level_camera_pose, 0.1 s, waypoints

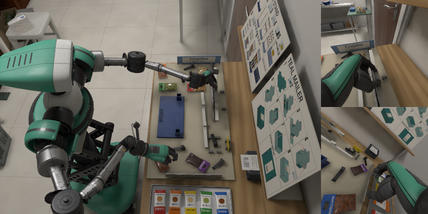R -56 1135 516, 26 96 -2, 96 -26 -5, 45, tips 15 17 124, 24 76 126, 6 76 126, -10 40 66, -22 39 60. L 212 1169 958, 56 83 -2, 1 -3 -100, 10, tips 15 -29 124, 18 -63 126, 7 -44 65, -9 -40 58, -21 -39 53. Base. Camera 2079, -6 82 57, 100 7 0
R486784379526596498596474495045t500500500i500500500m500500500r500500500l500500500 L553792489556583498501497400010t500500500i500500500m500500500r500500500l500500500 B500500500

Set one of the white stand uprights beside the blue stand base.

R486784379526596498596473495046t501500500 L544791481553585496505492400000t505472489i502527488m500500498r499499498l500500499
